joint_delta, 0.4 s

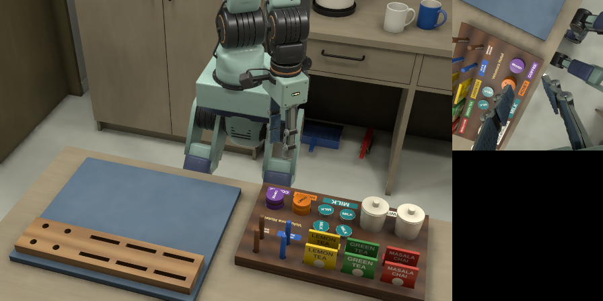R joints -33 5 -3 122 1 53 80, 348 185 187, 1 1 -100, -77 -64 -1, 54. Torso joints 338. Base. Camera 1372 365 965, -76 -23 -61, -29 96 0

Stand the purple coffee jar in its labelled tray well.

R479396525511495598549500
